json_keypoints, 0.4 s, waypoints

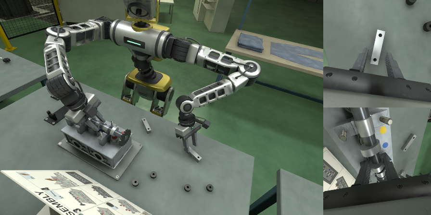R 479 71 163, -26 26 -93, -96 1 28, 31. L 309 419 49, 15 38 -91, 92 -38 -1, 41. Base. Camera 788 447 681, -68 -27 -68, -44 89 9
{"right": {"points": [510.6, 40.3, 274.4, 503.5, 71.1, 155.8, 454.7, 71.7, 169.8]}, "left": {"points": [291.1, 373.9, 158.5, 337.4, 407.4, 48.6, 280.8, 430.9, 49.0]}, "base": [0.0, 0.0, 0.000]}

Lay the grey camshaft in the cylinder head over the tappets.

{"right": {"points": [509.7, 39.5, 268.6, 488.0, 70.7, 154.3, 468.1, 71.0, 160.0]}, "left": {"points": [290.5, 373.7, 158.8, 336.9, 407.3, 49.0, 280.3, 430.8, 49.4]}, "base": [0.0, -0.1, 0.000]}
